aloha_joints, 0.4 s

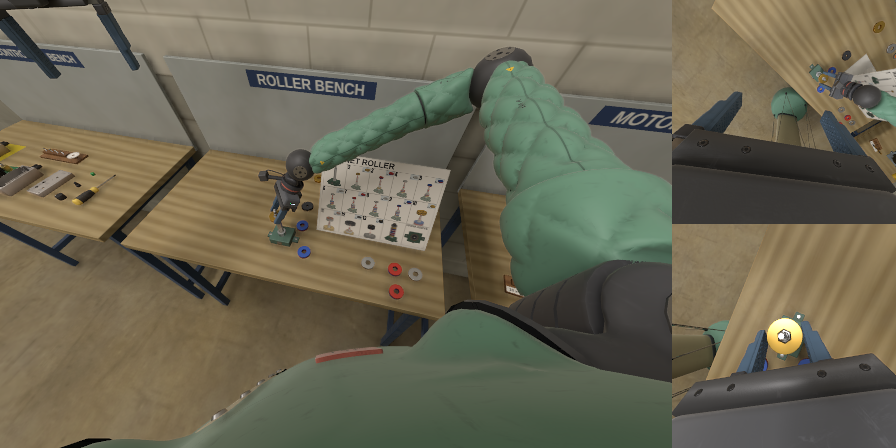R joints 92 35 -117 113 -87 35 -22, 656 22 143, -3 53 -85, 100 6 0, 47. L joints 121 51 -98 110 -67 98 -121, 685 236 590, 0 0 -100, 0 -100 0, 110. Torso joints 843. Base. Head -18 53. Camera 136 -22 734, 57 -19 -80, -31 -95 0
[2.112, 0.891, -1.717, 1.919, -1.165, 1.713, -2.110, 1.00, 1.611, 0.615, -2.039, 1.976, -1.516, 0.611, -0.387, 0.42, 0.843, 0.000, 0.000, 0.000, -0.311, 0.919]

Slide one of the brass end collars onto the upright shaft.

[2.114, 0.890, -1.716, 1.916, -1.163, 1.716, -2.111, 1.00, 1.556, 0.591, -2.074, 1.930, -1.561, 0.560, -0.395, 0.33, 0.841, 0.000, 0.000, 0.000, -0.311, 0.919]
